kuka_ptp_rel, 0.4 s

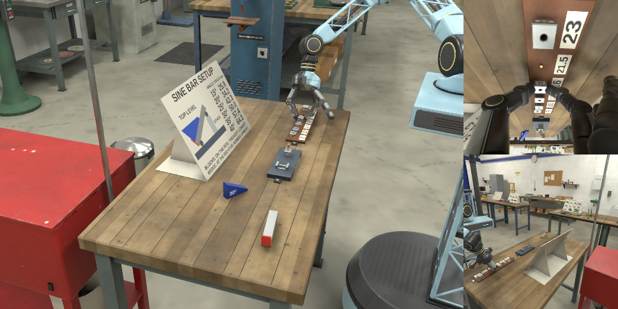R joints 59 66 62 117 -52 44 -156, 596 -6 36, -8 39 -92, -99 -14 2, 17, tips 0 -22 176, 30 119 162, 0 18 177, -30 119 162. Torso joints 578. Camera 106 1590 782, 39 -78 -49, -89 -46 1

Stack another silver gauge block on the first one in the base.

PTP_REL {A1 1.05, A2 -1.98, A3 2.61, A4 0.60, A5 2.27, A6 1.72, A7 -0.08}
GRIP(2.3)
SET_thumb({thumb_x 0.0, thumb_y 1.5, thumb_z 0.7})
SET_index({index_x 0.0, index_y -11.0, index_z 7.3})
SET_ring({ring_x 0.0, ring_y -9.0, ring_z 6.1})
